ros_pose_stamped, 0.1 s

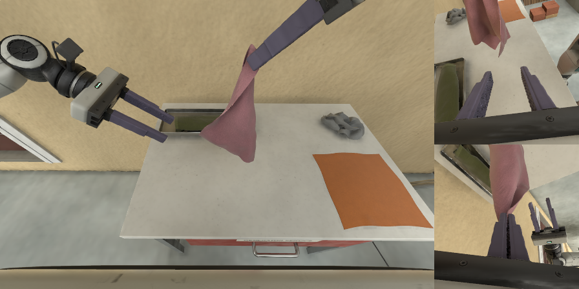R 426 -67 1202, 40 49 -77, -75 66 3, 2. L 431 130 1033, -8 -80 -60, -99 11 -2, 51. Base. Head 0 52. Camera 145 0 1331, 62 0 -79, 0 -100 0
right_pose: {position: {x: 0.4257, y: -0.0673, z: 1.2018}, orientation: {x: -0.382, y: 0.860, z: 0.151, w: 0.303}}
right_gripper: {position: 0.0020}
left_pose: {position: {x: 0.4310, y: 0.1296, z: 1.0333}, orientation: {x: 0.594, y: -0.668, z: 0.304, w: 0.329}}
left_gripper: {position: 0.0514}
base: {forward: 0.0000, left: 0.0000, turn_left: 0.000}
head: {pan: 0.002, tilt: 0.907}

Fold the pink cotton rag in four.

right_pose: {position: {x: 0.4240, y: -0.0673, z: 1.2017}, orientation: {x: -0.423, y: 0.841, z: 0.136, w: 0.309}}
right_gripper: {position: 0.0000}
left_pose: {position: {x: 0.4288, y: 0.1274, z: 1.0361}, orientation: {x: 0.584, y: -0.668, z: 0.310, w: 0.342}}
head: {pan: 0.002, tilt: 0.908}
